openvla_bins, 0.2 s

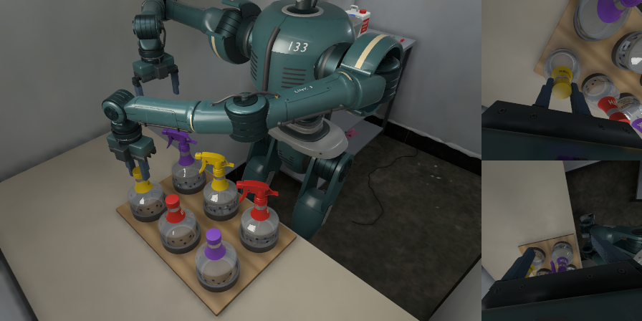R -249 -195 990, 0 76 65, 71 -46 53, 110. L -274 34 871, 0 76 65, 91 27 -32, 32. Base. Camera 748, -1 -76 -65

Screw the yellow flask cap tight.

128 128 128 128 128 128 254 128 129 128 129 176 169 3 128 128 128
